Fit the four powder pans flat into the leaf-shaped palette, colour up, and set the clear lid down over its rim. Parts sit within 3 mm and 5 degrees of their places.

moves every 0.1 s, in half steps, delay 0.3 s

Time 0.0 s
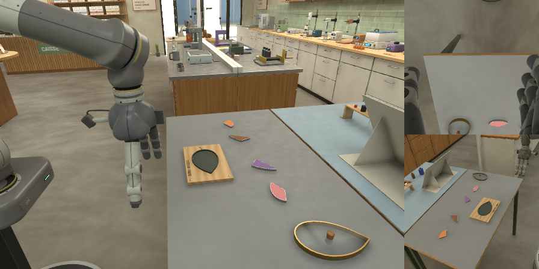C526 R461585375500600500493500600152t500408676i530590678m500590678r470590678e367498398

hold
Ri500503499r500503499
Ri500513494r500513494
Ri500520490r500520490
Ri500528483r500528483
Ri500521485r500521485
Ri500511491r500511491
Ri500505496r500505496
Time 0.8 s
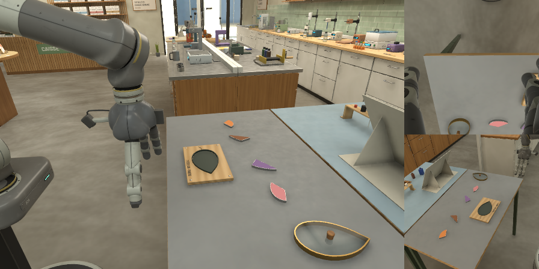C526 R461585375500600500493500600152t500408676i530611668m500590678r470611668e367498398

Ri500509492r500509492
Rt500501500i500507494m500499500r500507494
R501502506500504500500t500509500m500491500
R505504515500510500500t500512500m500488500
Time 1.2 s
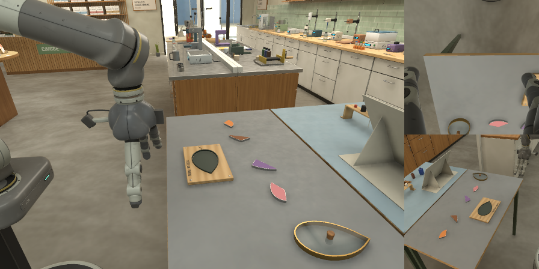C526 R461585375500600500493500600152t500407676i530621661m500590678r470621661e367498398

R512508534500520500500t500511499m500489499
R520514553500532500500t500509499m500490499
R527522574500546500500t500508500m500489500
R532526591500558500500t500507500m500488500
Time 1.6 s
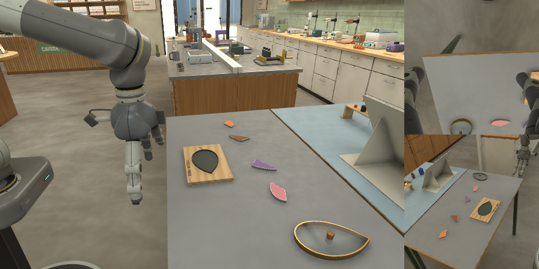C526 R463586379500600500501500600136t500418676i530625657m500578678r470625657e368498399

R535528603500564500500t500507500m500488500
R536528609500568498500t500507500m500488500
R534526599502562498500t500507500m500488500
R528522580502552500500t500508500m500488500
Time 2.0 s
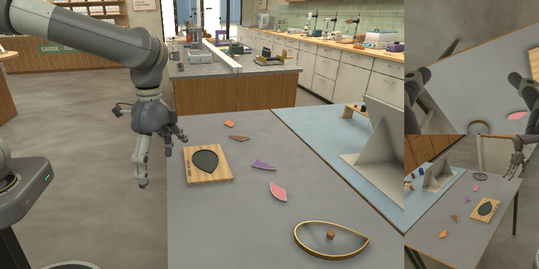C526 R470592398499600500542501591114t500427676i530625657m500564678r470625657e374500403

R521516557502538500500t500509500m500488498
R512510536502522498500t500510500m500488492
R506504519502510498500t500510500m500488487
R501500506500504500500t500510500m500488485
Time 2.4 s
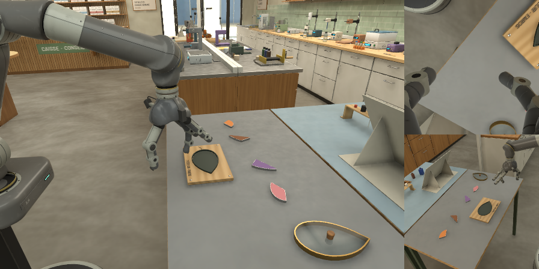C526 R476597416499600500575501566091t500435676i530625657m500549678r470625657e381503409

Rt500509500m500496493
Rt500509498m500497495
Rt500511491m500498498
R500500500t500512487m500498498 B501500500
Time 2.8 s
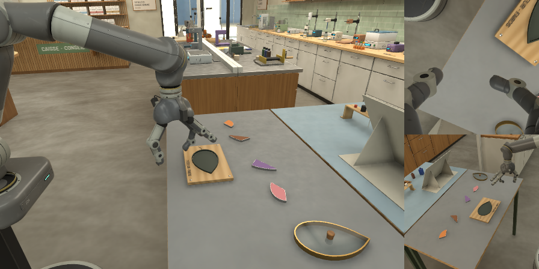C526 R477597418499600500578501562065t500446676i530625657m500534662r470625657e382503410

Rt500512484 B506500502
Rt500508493m500496499 B516500505
Rt500505502i500497503m500488496r500497503 B527500509
R504502499500500500500t500497502i500500499m500501500r500500499 B537500512
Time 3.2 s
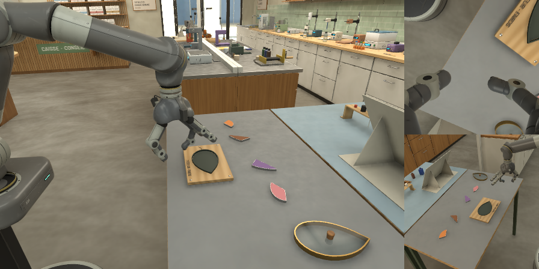C526 R477597419500600500578500563049t500461664i530625657m500533660r470625657e383503410

R502502500t500500496i500501499m500504501r500501499 B545501515
Rt500501497i500502498m500503501r500502498 B552501518
Rt500501496m500503500 B558501518
Rm500502500 B563501519
